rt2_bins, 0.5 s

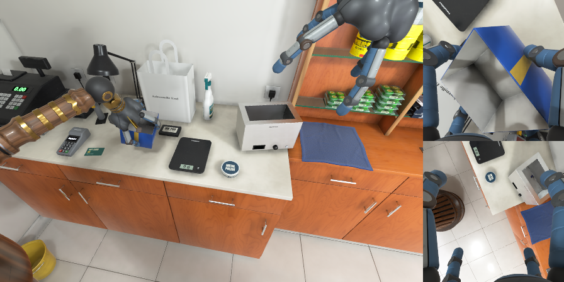R 607 -145 569, 24 29 -93, 43 -89 -17, 195, tips 0 -110 179, 109 0 179, 0 109 179, -109 0 179. L 755 450 189, 45 -3 -89, -89 -11 -45, 135, tips 0 79 179, 77 1 179, 0 -75 179, -77 1 179. Camera 118 16 778, 71 13 -69, 18 -98 0

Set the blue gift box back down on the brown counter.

0 128 128 128 128 128 128 0 128 128 128 128 128 128 128 128 128 128 128 128 109 163 82 90 135 189 98 128 128 128 128 128 128 128 128 128 128 128 128
